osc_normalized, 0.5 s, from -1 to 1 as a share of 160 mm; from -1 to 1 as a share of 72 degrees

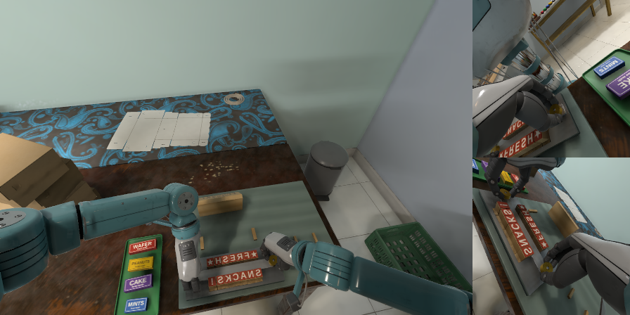R 325 -154 799, 0 0 -100, 91 41 0, 18, tips 14 30 124, 25 63 125, 6 63 125. L 327 66 798, 0 1 -100, 99 11 0, 18, tips 16 -30 124, 24 -63 125, 6 -63 125. Base. Camera 129 -14 1421, 69 -12 -72, -18 -98 0

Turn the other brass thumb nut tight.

[0.001, 0.000, -0.006, 0.001, -0.002, 0.060, 0.51, -0.027, -0.136, 0.034, 0.015, 0.078, 0.020, 0.000, 0.070, 0.021, -0.001, 0.005, 0.003, -0.006, 0.003, 0.241, 0.52, -0.005, 0.160, 0.056, 0.019, -0.093, 0.026, 0.004, -0.087, 0.032, 0.000, 0.000, 0.000]
